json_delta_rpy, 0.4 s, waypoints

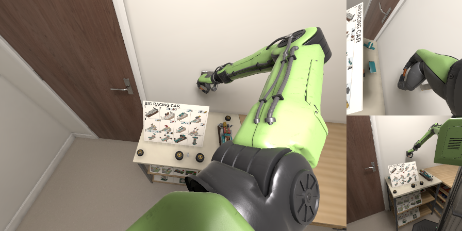R 488 -579 315, 10 -21 -97, 99 9 8, 25, tips 14 19 124, 14 74 125, 7 45 63, -10 43 55. Base. Head -38 52. Camera 109 -47 852, 49 -38 -79, -61 -79 0

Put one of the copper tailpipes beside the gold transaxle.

{"arm": {"position": {"x": -86.2, "y": -71.7, "z": -60.5}, "rotation": {"roll": 6.7, "pitch": -0.3, "yaw": -24.4}, "grip": 0.10, "thumb": {"thumb_x": 2.4, "thumb_y": 20.9, "thumb_z": -4.9}, "index": {"index_x": 3.4, "index_y": -20.9, "index_z": -4.9}, "middle": {"middle_x": 0.0, "middle_y": 0.1, "middle_z": 0.0}, "ring": {"ring_x": 0.0, "ring_y": 0.0, "ring_z": -0.1}}, "base": {"forward": 0.1, "left": 0.0, "turn_left": 0.0}}
